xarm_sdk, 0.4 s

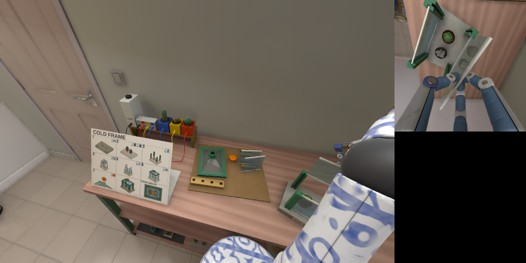R 488 -292 255, 6 -2 -100, 91 -40 6, 0, tips 0 -10 146, 5 4 146, -5 4 146. Base. Camera 22 172 722, 74 19 -64, 25 -97 0
arm.set_servo_cartesian([487.9, -292.1, 254.8, 176.3, -0.3, 66.4])
arm.set_gripper_position(0)
arm.move_thumb(0.0, -9.8, 145.9)
arm.move_index(4.9, 3.7, 145.8)
arm.move_middle(-4.8, 3.6, 145.8)
base.move(0.0, 0.0, 0.0)

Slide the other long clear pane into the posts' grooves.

arm.set_servo_cartesian([487.8, -291.1, 203.7, 176.3, -0.3, 66.4])
arm.set_gripper_position(218)
arm.move_thumb(0.0, 18.1, 126.7)
arm.move_index(-26.3, -15.3, 114.6)
arm.move_middle(26.5, -15.4, 114.6)
base.move(0.0, -0.1, 0.0)
